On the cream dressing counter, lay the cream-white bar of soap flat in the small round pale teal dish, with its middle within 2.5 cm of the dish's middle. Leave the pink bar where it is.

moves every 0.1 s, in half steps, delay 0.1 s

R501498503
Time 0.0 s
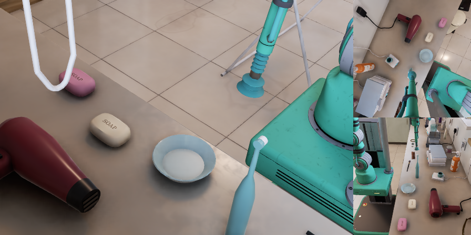C542 R529583354490599498512503599040e602516426

R487504514495506502500
R468516534488514508500
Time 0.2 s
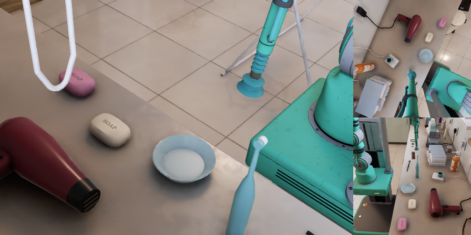C542 R529583354489599498513504599040e602516426

R451524553481520514500
R443528560479524517500
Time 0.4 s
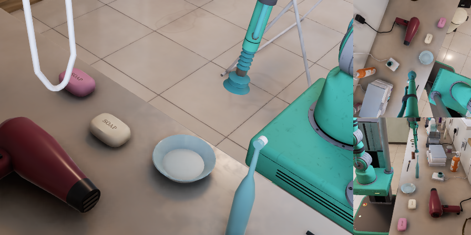C542 R524585359486599493519510598040e604516428

R439532565481526518500
R436538566484528517500
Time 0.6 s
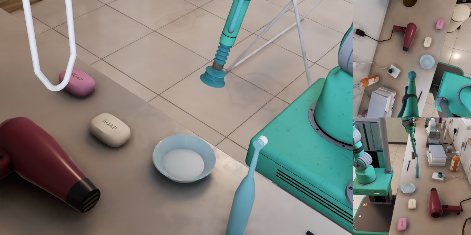C542 R517589365479597487527519594040e610516433

R434542567487530514500
R434546567491530511500
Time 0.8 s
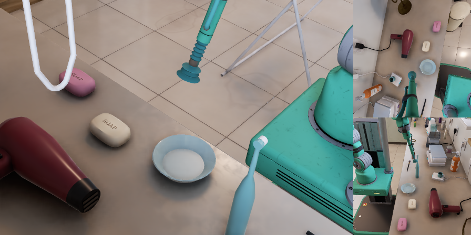C542 R510593373472594483536527589040e614517434

R435550565495532507500
R437552564497532501500
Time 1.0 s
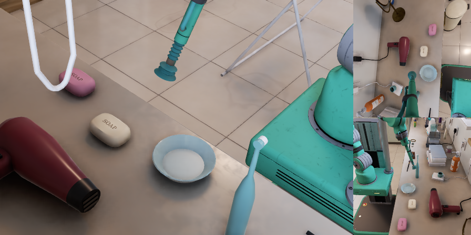C542 R503599380467593483545531584040e615517433

R438558562501530494500
R441562560502530486500
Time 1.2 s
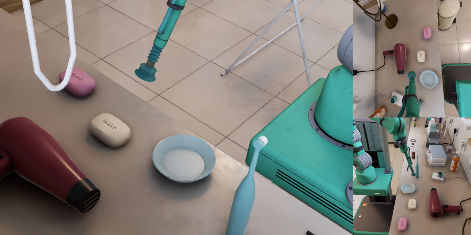C542 R495605387466593487555531577040e611517431

R449566552504530480500
R457566543506528476500
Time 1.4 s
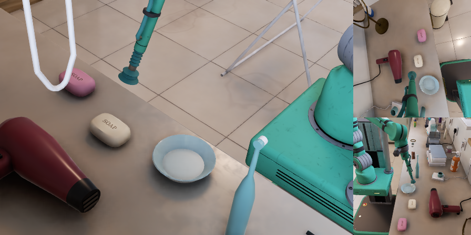C542 R489613393472596491566526571040e603517428

R468566534504524476500
R475568526505522474500
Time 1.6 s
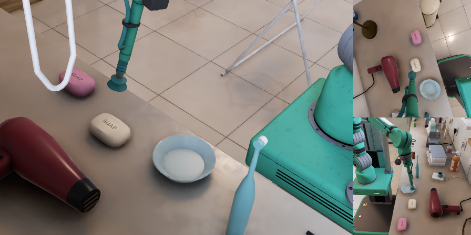C542 R484620397481598495575518564040e592518425

R486562518507520475500
R493554510505518478500
